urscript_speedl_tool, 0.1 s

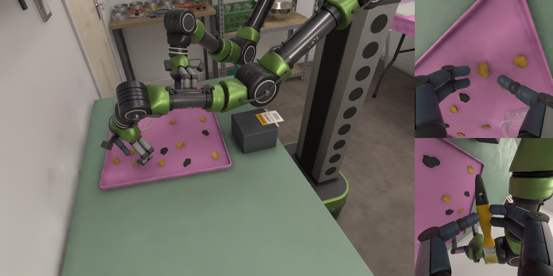R -93 417 682, 18 56 -81, 47 -77 -43, 15, tips 0 -16 128, 12 16 130, -12 16 130. L -259 546 575, 0 100 0, -85 0 53, 42, tips 0 30 129, 12 -29 130, -12 -29 130. Base. Camera 1411, -5 64 77, 100 7 0

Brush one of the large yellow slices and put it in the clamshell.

speedl(in_tool([-0.005, 0.009, -0.002, 0.00, -0.05, 0.08]), a=5) # right
rq_move(255) # right
set_thumb([0.000, 0.000, 0.000]) # right
set_index([0.000, 0.000, 0.000]) # right
set_middle([0.000, 0.000, 0.000]) # right
speedl(in_tool([0.000, 0.000, 0.000, 0.00, 0.00, 0.00]), a=5) # left
rq_move(170) # left
set_thumb([0.000, 0.000, 0.000]) # left
set_index([0.000, 0.000, 0.000]) # left
set_middle([0.000, 0.000, 0.000]) # left
set_base([0.000, 0.000, 0.00])
